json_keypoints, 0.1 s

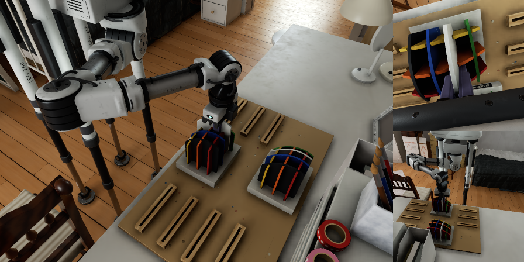R 591 -50 143, 0 0 -100, 4 100 0, 4. Base. Camera 828 -584 773, -34 59 -73, 86 51 1
{"arm": {"points": [590.8, -50.3, 263.1, 590.1, -61.9, 143.1, 591.2, -37.7, 143.2]}, "base": [0.0, 0.0, 0.000]}

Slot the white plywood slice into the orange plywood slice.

{"arm": {"points": [591.0, -50.3, 247.2, 590.3, -59.9, 127.2, 591.1, -39.7, 127.2]}, "base": [-0.1, 0.1, 0.000]}
